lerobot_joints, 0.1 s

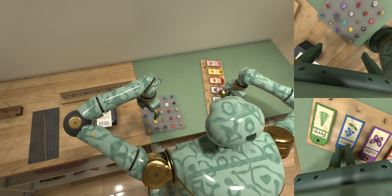R joints 74 69 -63 118 124 -108 -27, 441 -304 31, -6 16 -98, 95 31 -1, 14. L joints 132 53 -98 129 -104 110 -20, 400 202 184, 0 -1 -100, -86 -50 0, 110. Torso joints 204. Base. Camera 16 305 964, 49 -13 -86, -21 -98 2
{"right_j1.pos": 74.4, "right_j2.pos": 69.3, "right_j3.pos": -63.2, "right_j4.pos": 118.1, "right_j5.pos": 123.8, "right_j6.pos": -108.1, "right_j7.pos": -27.3, "right_grip.pos": 12, "left_j1.pos": 132.4, "left_j2.pos": 53.1, "left_j3.pos": -97.8, "left_j4.pos": 129.0, "left_j5.pos": -103.7, "left_j6.pos": 110.4, "left_j7.pos": -20.5, "left_grip.pos": 100, "t1.pos": 204.4, "forward.pos": 0.0, "left.pos": 0.0, "turn_left.pos": 0.0}

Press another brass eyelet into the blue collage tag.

{"right_j1.pos": 74.5, "right_j2.pos": 69.3, "right_j3.pos": -63.3, "right_j4.pos": 118.0, "right_j5.pos": 123.9, "right_j6.pos": -108.3, "right_j7.pos": -27.3, "right_grip.pos": 26, "left_j1.pos": 132.4, "left_j2.pos": 53.1, "left_j3.pos": -97.8, "left_j4.pos": 129.0, "left_j5.pos": -103.7, "left_j6.pos": 110.4, "left_j7.pos": -20.5, "left_grip.pos": 100, "t1.pos": 204.4, "forward.pos": 0.0, "left.pos": 0.0, "turn_left.pos": 0.0}
